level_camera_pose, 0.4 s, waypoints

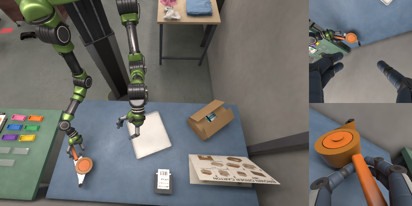R -590 1050 75, 0 40 -92, -84 -50 -22, 17, tips 0 -18 144, 12 15 146, -12 18 146. L -169 721 173, -55 73 -41, 69 12 -72, 67, tips 0 42 146, 12 -42 147, -12 -42 147. Base. Camera 1910, -2 91 42, 100 3 0
R353763269500540408416450478017t500500500i500500500m500500500 L458680293445573459569512428067t500500500i500500500m500500500 B500500500

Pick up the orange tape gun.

R364769274493545411402479497002t500519492i500486494m500483494
